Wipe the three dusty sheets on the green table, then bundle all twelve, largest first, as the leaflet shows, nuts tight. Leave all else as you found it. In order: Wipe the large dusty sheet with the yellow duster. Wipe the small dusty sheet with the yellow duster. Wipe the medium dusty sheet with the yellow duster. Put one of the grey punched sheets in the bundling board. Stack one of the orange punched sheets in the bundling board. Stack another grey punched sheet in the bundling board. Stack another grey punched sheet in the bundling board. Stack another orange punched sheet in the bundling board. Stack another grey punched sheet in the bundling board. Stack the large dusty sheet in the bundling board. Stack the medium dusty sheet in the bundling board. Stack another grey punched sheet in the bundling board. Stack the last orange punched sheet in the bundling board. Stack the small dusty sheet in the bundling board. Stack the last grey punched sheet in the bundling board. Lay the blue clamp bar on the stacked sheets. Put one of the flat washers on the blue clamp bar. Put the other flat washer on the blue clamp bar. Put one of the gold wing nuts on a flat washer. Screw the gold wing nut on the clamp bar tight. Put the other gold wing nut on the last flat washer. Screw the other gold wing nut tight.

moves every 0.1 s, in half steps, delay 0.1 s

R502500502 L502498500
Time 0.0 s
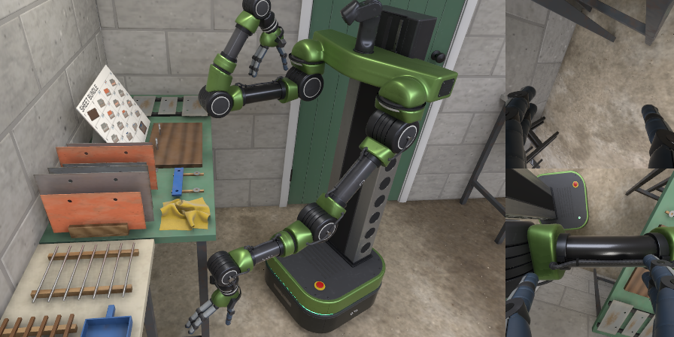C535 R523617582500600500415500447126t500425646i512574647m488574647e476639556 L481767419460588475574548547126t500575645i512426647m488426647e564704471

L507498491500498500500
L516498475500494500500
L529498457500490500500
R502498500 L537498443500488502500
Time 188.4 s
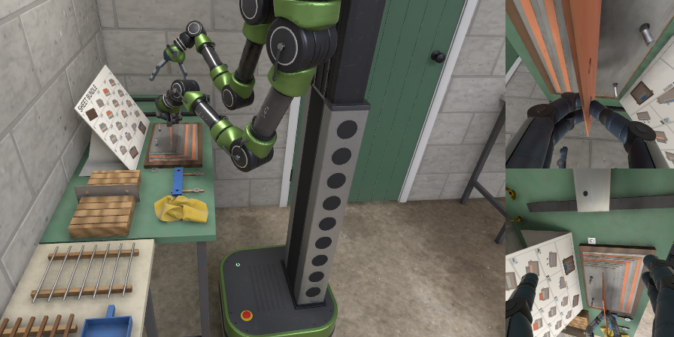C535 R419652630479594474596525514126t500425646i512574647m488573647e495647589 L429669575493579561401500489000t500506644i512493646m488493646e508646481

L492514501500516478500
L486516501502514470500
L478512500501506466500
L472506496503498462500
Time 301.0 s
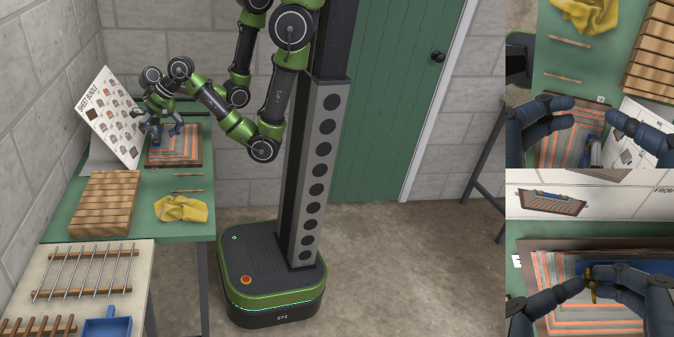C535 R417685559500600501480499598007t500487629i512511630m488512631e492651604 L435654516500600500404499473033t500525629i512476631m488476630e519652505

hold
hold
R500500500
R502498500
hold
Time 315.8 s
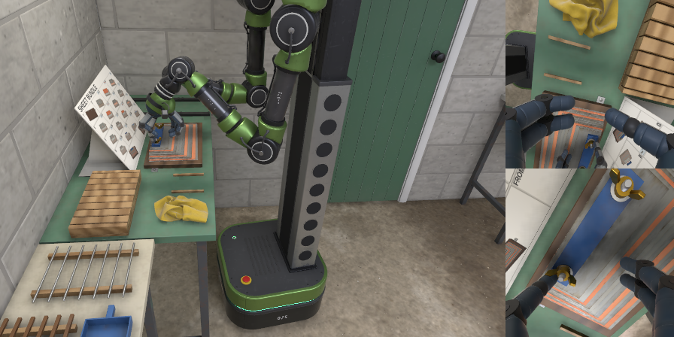C535 R423682566501600500569500573076t500452646i512545647m488545646e510652611 L436655515499600500404499473033t500525629i512476631m488476630e519651505

R500496494502518502500t500527496
R503490492
R506468496t500521496
R506442501t500517497
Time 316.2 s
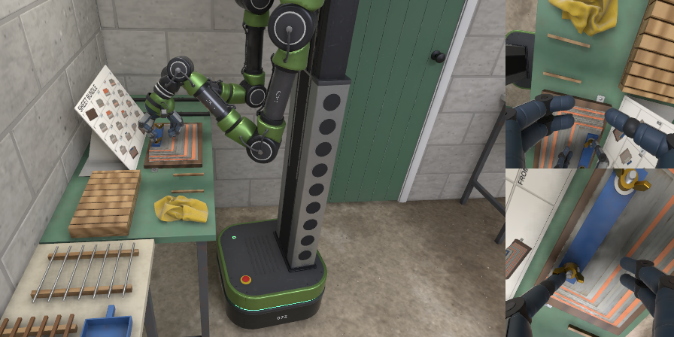C535 R422681563501600500573499569064t500464645i512545647m488545646e509652611 L435655516500600500404500473033t500525629i512476631m488476630e519651505

R505418512500504502500t500509498
R501404518t500489502
R499398538498496502500t500479503
R497400556t500480502
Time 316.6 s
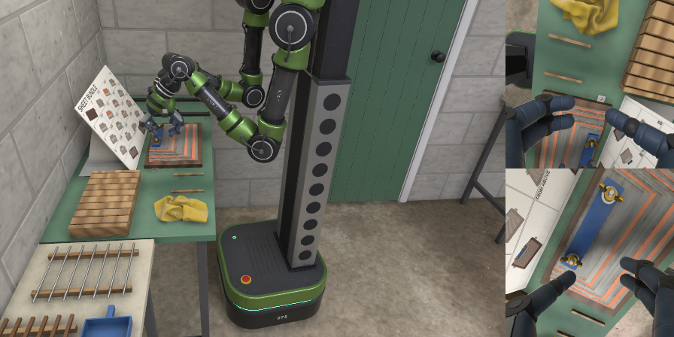C535 R423667565499600500574500567057t500471644i512545647m488545646e506652609 L436654516499600499404499473033t500525629i512476631m488476630e519652505

R495414561500500500500t500487501
R494432553502506498500
R497458534
hold
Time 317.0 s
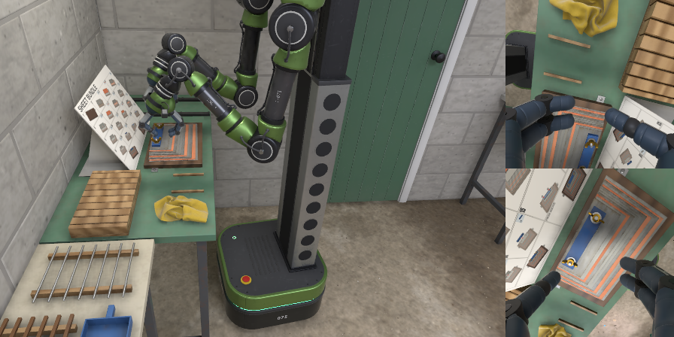C535 R422654574499600500574501567074t500454646i512545647m488545646e500652607 L435654516500600500404499473033t500525629i512476631m488476630e519652505

R500492504502502498500
hold
hold
hold
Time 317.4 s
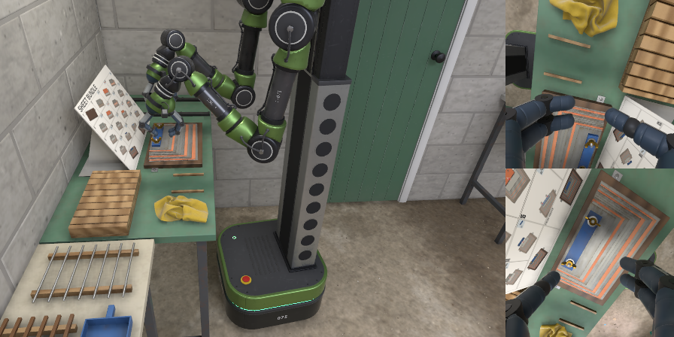C535 R421652575501600500575499566074t500454646i512545647m488545646e497652606 L435655516500600500404499473033t500525629i512476631m488476630e519652505

hold
hold
hold
hold
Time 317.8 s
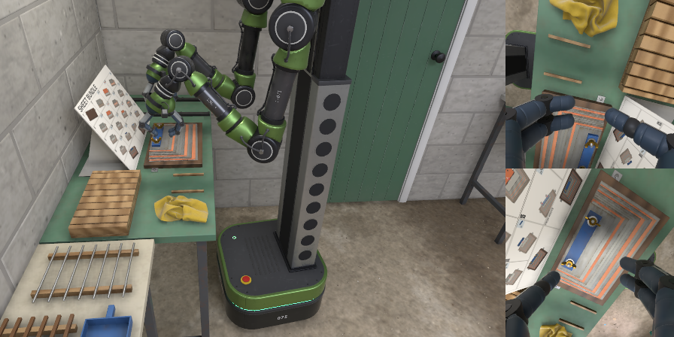C535 R421652575501600500575499566074t500454646i512545647m488545646e497652606 L435654516500600500404499473033t500525629i512476631m488476630e519652505

hold
hold
hold
hold
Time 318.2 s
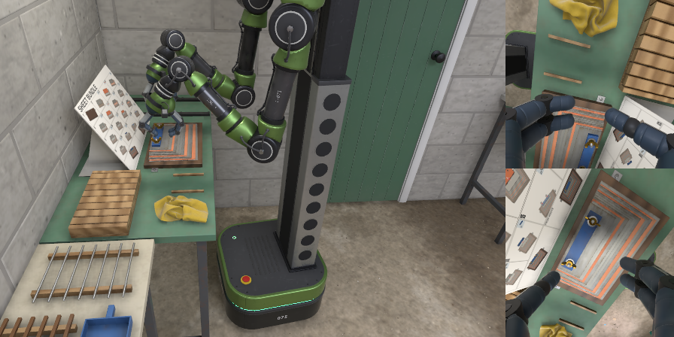C535 R421652575501600500575499566074t500454646i512545647m488545646e497652606 L435655516500600500404499473033t500525629i512476631m488476630e519652505

done
